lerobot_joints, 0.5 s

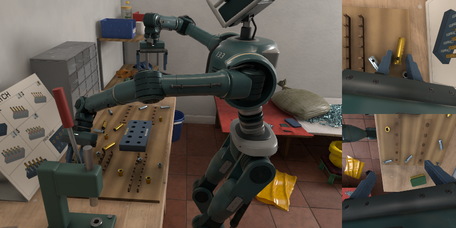R joints 111 47 -90 112 -71 98 -38, 399 -179 246, 0 0 -100, 97 25 0, 110. L joints 94 21 -125 60 -100 78 -60, 611 304 30, 13 54 -83, 97 -23 0, 32. Torso joints 428. Base. Camera 252 1066 598, 4 -90 -42, -100 -5 3
{"right_j1.pos": 110.9, "right_j2.pos": 46.9, "right_j3.pos": -90.3, "right_j4.pos": 111.7, "right_j5.pos": -71.2, "right_j6.pos": 98.5, "right_j7.pos": -38.2, "right_grip.pos": 100, "left_j1.pos": 93.9, "left_j2.pos": 20.6, "left_j3.pos": -125.4, "left_j4.pos": 59.7, "left_j5.pos": -100.1, "left_j6.pos": 77.8, "left_j7.pos": -60.0, "left_grip.pos": 29, "t1.pos": 428.2, "forward.pos": 0.0, "left.pos": 0.0, "turn_left.pos": 0.0}

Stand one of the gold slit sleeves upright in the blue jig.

{"right_j1.pos": 110.9, "right_j2.pos": 47.0, "right_j3.pos": -90.3, "right_j4.pos": 111.7, "right_j5.pos": -71.2, "right_j6.pos": 98.5, "right_j7.pos": -38.2, "right_grip.pos": 100, "left_j1.pos": 93.9, "left_j2.pos": 20.7, "left_j3.pos": -125.5, "left_j4.pos": 60.0, "left_j5.pos": -100.2, "left_j6.pos": 77.7, "left_j7.pos": -59.7, "left_grip.pos": 0, "t1.pos": 428.1, "forward.pos": 0.0, "left.pos": 0.0, "turn_left.pos": 0.0}
